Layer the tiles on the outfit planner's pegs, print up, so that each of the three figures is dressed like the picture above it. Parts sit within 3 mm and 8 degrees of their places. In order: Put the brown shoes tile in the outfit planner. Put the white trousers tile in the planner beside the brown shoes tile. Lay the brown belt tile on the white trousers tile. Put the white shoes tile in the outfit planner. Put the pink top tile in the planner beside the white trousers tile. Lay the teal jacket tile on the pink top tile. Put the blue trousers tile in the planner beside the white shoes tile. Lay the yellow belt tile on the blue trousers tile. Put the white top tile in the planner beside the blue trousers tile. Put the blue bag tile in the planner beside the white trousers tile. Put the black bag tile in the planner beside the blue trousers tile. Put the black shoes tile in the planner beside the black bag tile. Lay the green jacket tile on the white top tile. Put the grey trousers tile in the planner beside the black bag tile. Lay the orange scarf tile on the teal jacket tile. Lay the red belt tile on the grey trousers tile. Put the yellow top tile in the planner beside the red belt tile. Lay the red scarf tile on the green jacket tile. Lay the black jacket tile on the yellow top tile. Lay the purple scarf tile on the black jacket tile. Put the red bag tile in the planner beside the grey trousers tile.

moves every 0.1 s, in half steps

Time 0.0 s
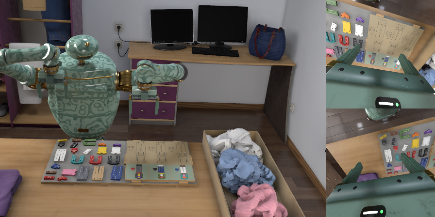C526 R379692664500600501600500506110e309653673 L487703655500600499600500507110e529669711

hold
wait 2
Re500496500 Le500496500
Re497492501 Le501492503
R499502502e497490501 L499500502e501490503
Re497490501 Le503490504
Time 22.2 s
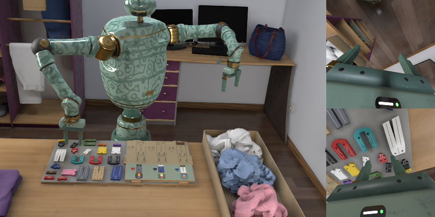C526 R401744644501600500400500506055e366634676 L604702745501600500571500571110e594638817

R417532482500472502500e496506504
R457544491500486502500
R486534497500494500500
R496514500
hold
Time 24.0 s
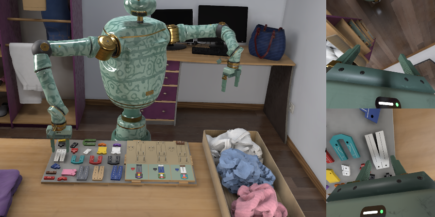C526 R390753641500600500400500493055e367637674 L604702745501600500571500571110e594638817

R500516498
R500516500
R500512502
R500506502500500500487
R500502500
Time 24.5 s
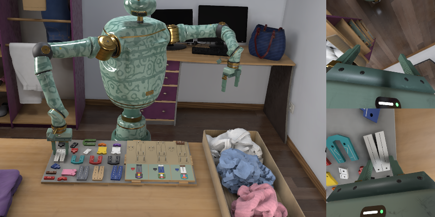C526 R390756641500600500400500493047e369639672 L604702745501600500571500571110e594638817

hold
hold
R500496500
R502474500
R510448501500506500500
R540440505500528500500
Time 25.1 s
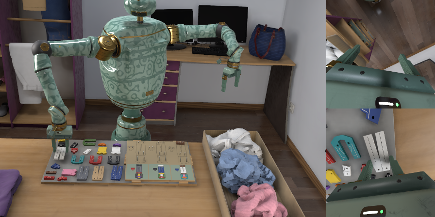C526 R390752641500600500400500493047e367636675 L604702745501600500571500571110e594638817

R577448509500550500500
R611468508500568500500e511514481
R631490509498578500500e525540458
R637500508498584500500
R635500513500586500500
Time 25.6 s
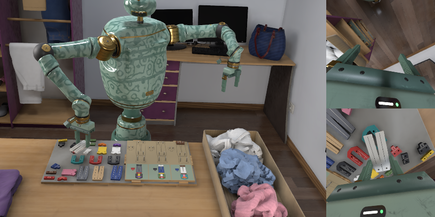C526 R420743643500600500416500554047e371641668 L604703745501600500571500571110e595638817

R635500513500586498500
R637500512498586498500
R637500512500586498500
R637500512500586498500
R635500511500588498500e606550446
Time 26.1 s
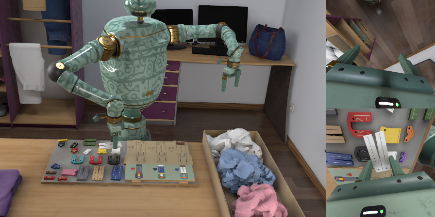C526 R453743647500600500471500596047e392657651 L604702745501600500571500571110e595638817

R635498511500588500500e617542454
R635498511498586500500e622536463
R635500513498586498500
R635500513500586498500
R635498513500586498500
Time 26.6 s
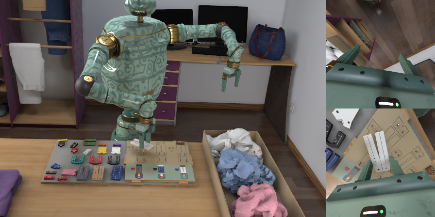C526 R494743650500600500556500583047e425666643 L605703745501600500571499571110e595638817

R635498513498586498500
R635500513498584498500
R633502513500584498500
R623504511500578498500
R587514508498556498500
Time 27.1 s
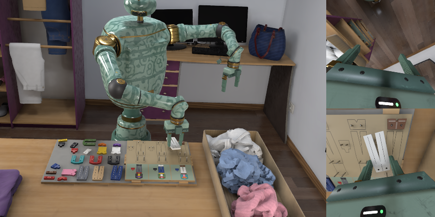C526 R530744654499600501598501520047e460670649 L605703745501600500571500571110e595638817

R548522503498532496500
R518520499498516496500
R504510500500506498500
hold
hold
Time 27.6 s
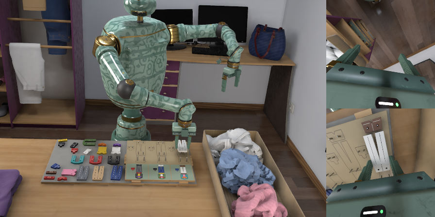C526 R537747655500600500600500504047e467672653 L605703745501600500571500571110e594638817

hold
hold
hold
R498500500
R496500500
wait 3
